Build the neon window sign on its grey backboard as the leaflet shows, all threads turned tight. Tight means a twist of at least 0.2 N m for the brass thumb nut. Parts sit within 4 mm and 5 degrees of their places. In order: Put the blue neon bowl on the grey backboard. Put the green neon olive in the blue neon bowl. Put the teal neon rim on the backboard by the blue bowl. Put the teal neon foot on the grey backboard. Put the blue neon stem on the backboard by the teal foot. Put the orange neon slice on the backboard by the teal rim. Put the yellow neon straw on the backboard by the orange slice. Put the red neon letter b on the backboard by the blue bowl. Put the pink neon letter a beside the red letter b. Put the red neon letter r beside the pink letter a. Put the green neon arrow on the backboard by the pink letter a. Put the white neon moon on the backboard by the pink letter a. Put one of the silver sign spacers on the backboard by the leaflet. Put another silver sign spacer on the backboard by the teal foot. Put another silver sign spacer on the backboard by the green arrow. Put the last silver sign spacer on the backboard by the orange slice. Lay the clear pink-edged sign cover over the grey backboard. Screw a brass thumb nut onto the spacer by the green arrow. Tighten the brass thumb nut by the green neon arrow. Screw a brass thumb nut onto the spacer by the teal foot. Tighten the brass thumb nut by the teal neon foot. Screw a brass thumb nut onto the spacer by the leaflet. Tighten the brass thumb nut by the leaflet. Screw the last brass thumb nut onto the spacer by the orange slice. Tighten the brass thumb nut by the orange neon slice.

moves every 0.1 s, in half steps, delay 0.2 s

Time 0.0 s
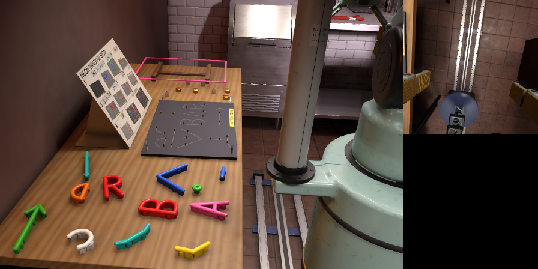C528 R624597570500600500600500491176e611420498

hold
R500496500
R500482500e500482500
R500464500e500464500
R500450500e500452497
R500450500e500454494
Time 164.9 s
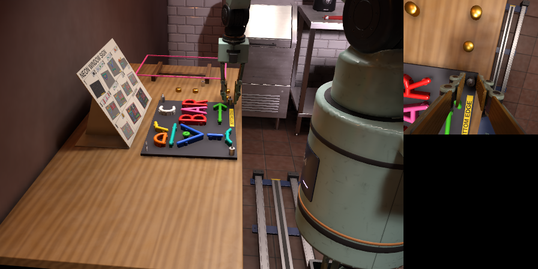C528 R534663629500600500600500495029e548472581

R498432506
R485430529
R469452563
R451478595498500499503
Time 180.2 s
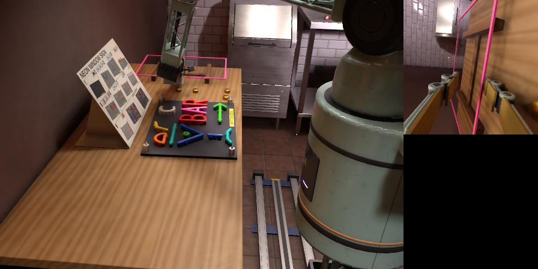C528 R478661699507536593497593464060e501526574

hold
hold
R500502500500500500460
R500500500500500500460
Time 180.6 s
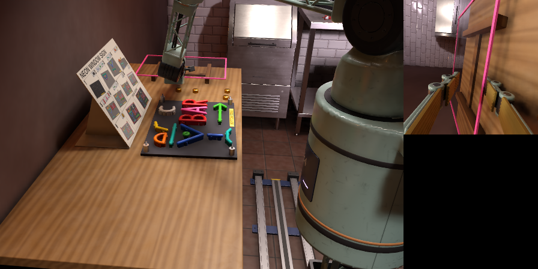C528 R478662702507536593497593464059e503528575

R500500500501500498460
hold
R499500502500500500460
R499498502500500500465
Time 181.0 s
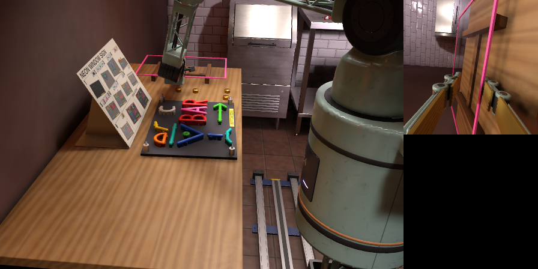C528 R478663702507536593498593464041e503528575

hold
hold
hold
hold
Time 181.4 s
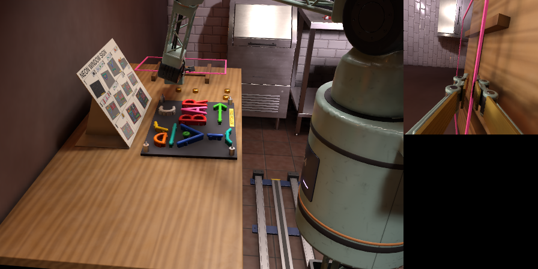C528 R478661702507533594498594467011e503529575

hold
R501498496494500500500
R500486494497500500500
R500474494503500500500
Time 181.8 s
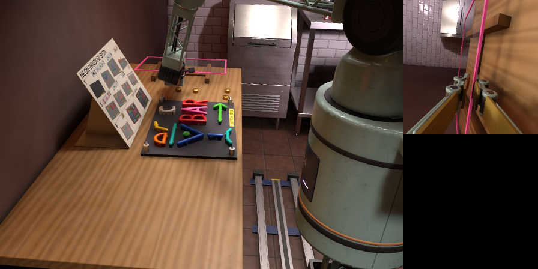C528 R478661702507531595498595470010e503531575

R500468494506500500500
R500464494508500499500
R501460493510500498500
R500454497514500499500
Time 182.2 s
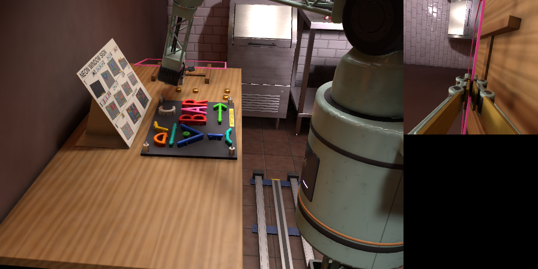C528 R478654701507523597498597477003e502529574

R500452500517502499500
R500450500521502500500
R498454496523500498500
R500456497524500497500
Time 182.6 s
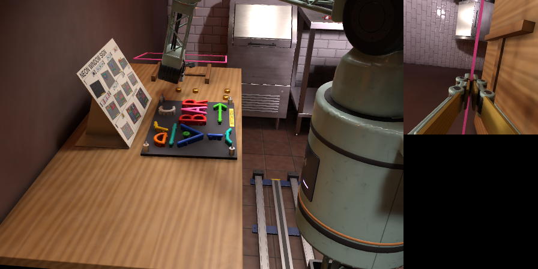C528 R478646701507517598499599483003e501526574

R501458498523502498500
R498460499521502500500
R500464497520500499500
R501478498
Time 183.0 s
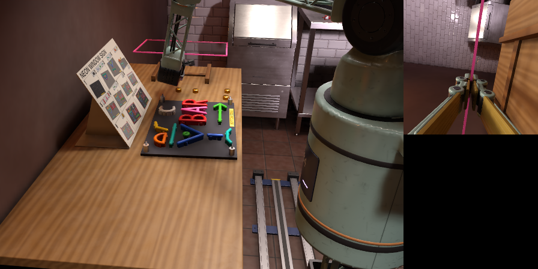C528 R478637700507503600499600497003e500527573

hold
R500496500508502499500
R499498502508500499500
R500498500508498499500
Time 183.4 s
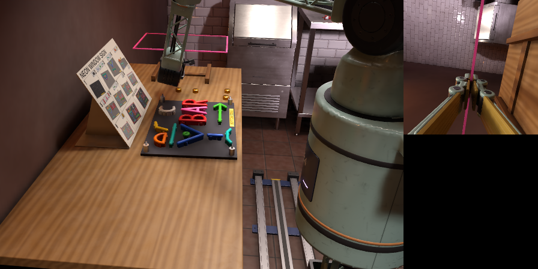C528 R478634700507500600500600500003e500527573

R500494500508498499500
hold
hold
R500498500
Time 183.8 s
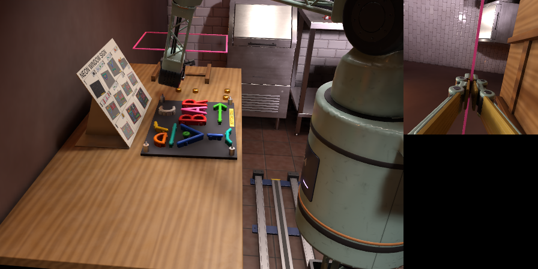C528 R478634700507498600500600502003e500529573

R504498498
R510498495508498499500
R514496491508496499500
R522498487506492500500
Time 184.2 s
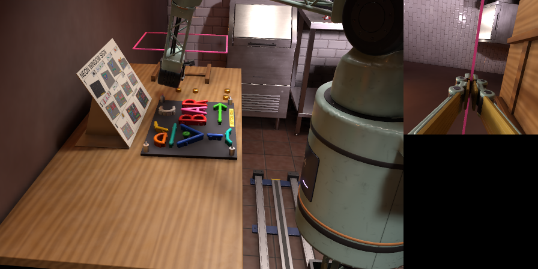C528 R479634699506498600500600502003e501529574

R531496482506492500500
R544494474506490500500
R550498467507486498500
R562498459507482498500
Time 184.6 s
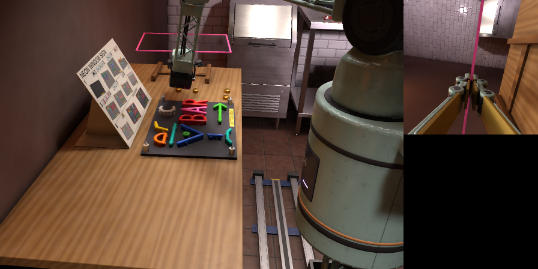C528 R483634696498498600500600502003e505526576

R570496453507480501500
R574496442507476501500
R579498434508472499500
R580498424508468499500
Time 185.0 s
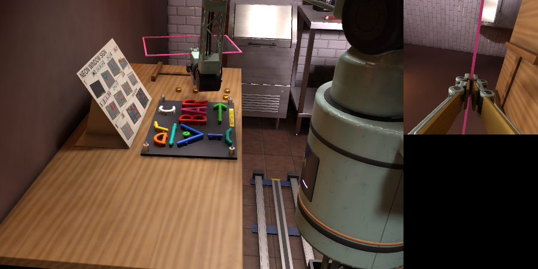C528 R496634685480498598499600502003e519520583

R577498418509466502500
R572498411507462504500
R569498406507460504500
R563498401507460504500
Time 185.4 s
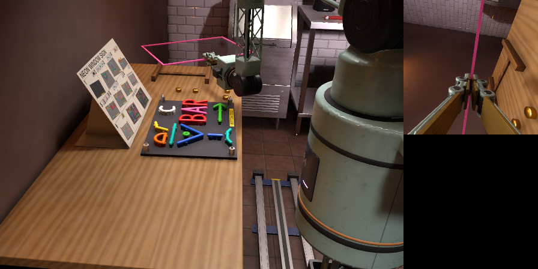C528 R514634665452499588501600501003e554517595

R557498395507458504500
R552500389506458505500
R546500381506456505500
R535504374506456505500
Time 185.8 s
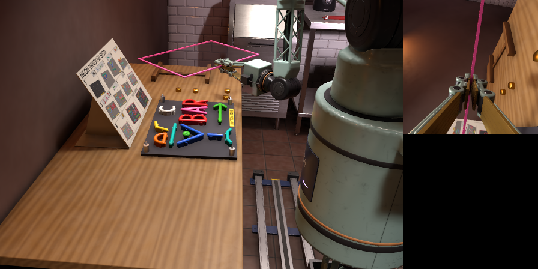C528 R524634646430499571501600502003e579517599

R528508373503456505500
R519514378503458505500
R510518382503462505500
R504524389503466505500
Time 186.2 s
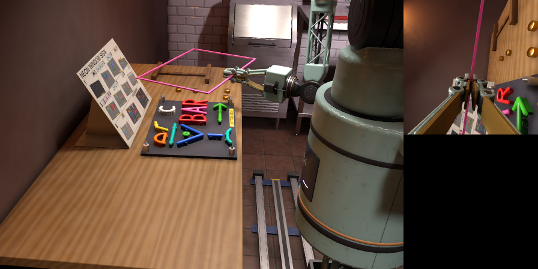C528 R532636616409499541500600502003e611520598

R498528395502470504500
R494530407502474504500
R492532418502478504500
R491536428500482506500
